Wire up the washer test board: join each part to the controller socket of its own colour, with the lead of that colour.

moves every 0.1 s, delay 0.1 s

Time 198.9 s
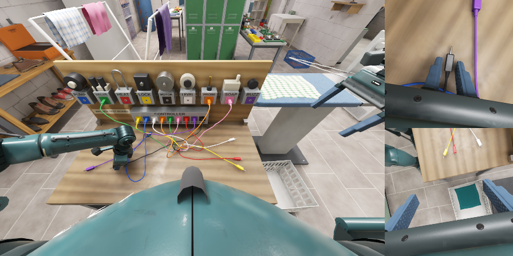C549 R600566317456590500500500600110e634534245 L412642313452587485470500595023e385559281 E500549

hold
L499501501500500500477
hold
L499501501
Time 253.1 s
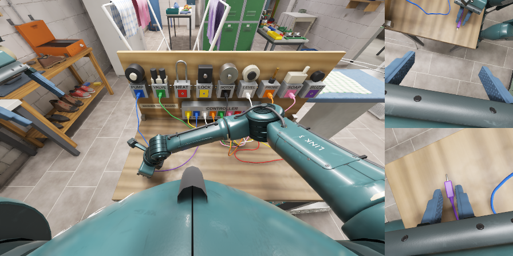C549 R448629307451586509518500598023e547560307 L400557317544590500500500400110e381489244 E500549

R499506500
R499502500
hold
R500500500
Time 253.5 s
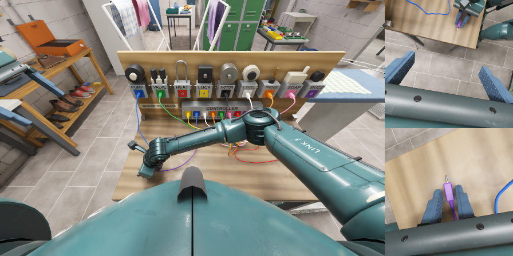C549 R447632307450586509518500598023e546562306 L400557317544590500500500400110e381489244 E500549

R500500500500500500477
hold
hold
hold
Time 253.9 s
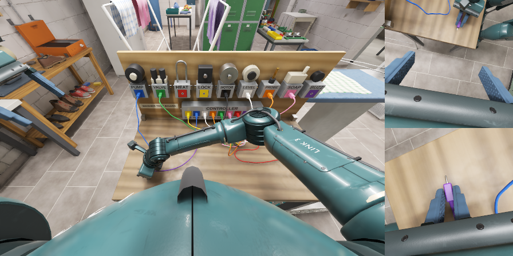C549 R447632307450586509518500598013e545562306 L400557317544590500500500400110e381489244 E500549

hold
hold
R500496500500501500500
R501491500
R502484501500502499500
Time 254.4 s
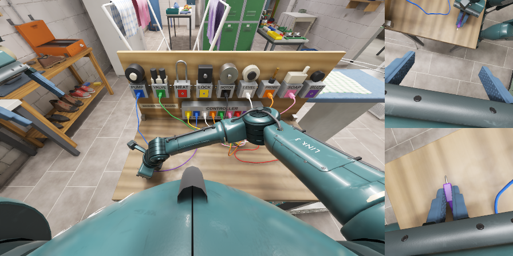C549 R447631307450586509518500598012e546562306 L400557317544590500500500400110e381489244 E500549

R504478502500504499500
R512476503500505499500
R521476506500506500500e520483507
R532481509500507500500
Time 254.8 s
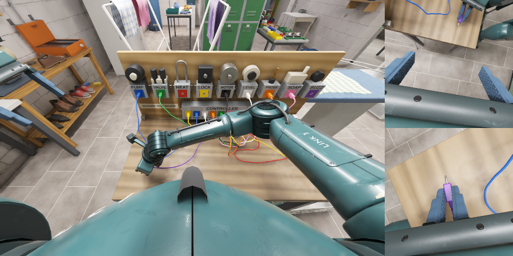C549 R451621308452587512524500597012e549558308 L400557317544590500500500400110e381489244 E500549

R540486511500508500500
R545489512500509500500
R547491513500509500500
R547491514500509500500e545490494
